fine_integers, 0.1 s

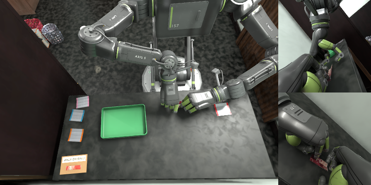R 451 -82 787, -6 1 -100, 100 7 -6, 22, tips 17 21 107, 16 73 108, 6 44 74, -10 40 66, -21 39 60. L 470 -37 789, 14 -58 -80, -18 78 -60, 0, tips 21 -44 80, 17 -49 125, 6 -43 74, -10 -40 67, -22 -39 60. Base. Camera 754 -172 1512, -45 -8 -89, 0 100 -9
45087,-8237,78659,-21050,-22639,607,2245,1665,2093,10675,1647,7324,10757,629,4352,7434,-960,4020,6576,-2146,3896,5953,47035,-3716,78940,-3310,28925,-9631,0,2115,-4394,8026,1699,-4886,12482,589,-4347,7418,-987,-4002,6651,-2241,-3854,5976,0,0,0

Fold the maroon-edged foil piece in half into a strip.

45353,-8132,77774,-20731,-22796,766,2254,1669,2063,10686,1624,7344,10761,631,4354,7448,-964,4031,6543,-2114,3909,5932,46998,-3649,78403,-3307,28991,-9519,0,2097,-4451,8017,1784,-4176,12213,587,-4347,7410,-989,-4002,6642,-2239,-3855,5968,2,-7,2
